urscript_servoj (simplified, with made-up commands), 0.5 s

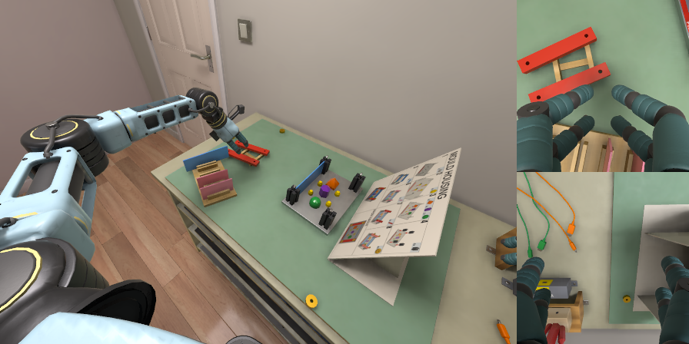R joints -25 119 30 108 116 -84 -46, 431 -339 274, 0 0 -100, 24 97 0, 112, tips 19 -66 131, 19 66 131, -19 66 131, -19 -66 131. L joints 84 62 -89 77 -85 58 -104, 617 360 155, 41 -22 -88, -47 -88 0, 17, tips 19 16 131, 19 -17 131, -19 -17 131, -19 17 131. Torso joints 704. Base. Head 27 45. Camera 126 37 606, 63 32 -71, 45 -89 0
right: servoj([-0.4298, 2.0737, 0.5232, 1.8799, 2.0186, -1.4713, -0.8056])
right: rq_move(0)
right: set_thumb([0.019, -0.066, 0.131])
right: set_index([0.019, 0.066, 0.131])
right: set_middle([-0.019, 0.066, 0.131])
right: set_ring([-0.019, -0.066, 0.131])
left: servoj([1.4659, 1.0757, -1.5504, 1.3498, -1.4869, 1.0117, -1.8218])
left: rq_move(217)
left: set_thumb([0.019, 0.016, 0.131])
left: set_index([0.019, -0.017, 0.131])
left: set_middle([-0.019, -0.017, 0.131])
left: set_ring([-0.019, 0.017, 0.131])
set_torso([0.704])
set_base([0.000, 0.000, 0.0000])
set_head([0.4656, 0.7858])

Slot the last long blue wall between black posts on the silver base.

right: servoj([-0.4316, 2.0756, 0.5235, 1.8786, 2.0186, -1.4707, -0.8059])
left: servoj([1.3468, 1.1564, -1.4311, 0.9913, -1.1993, 1.0826, -2.4447])
left: rq_move(216)
set_base([0.000, 0.000, -0.0003])
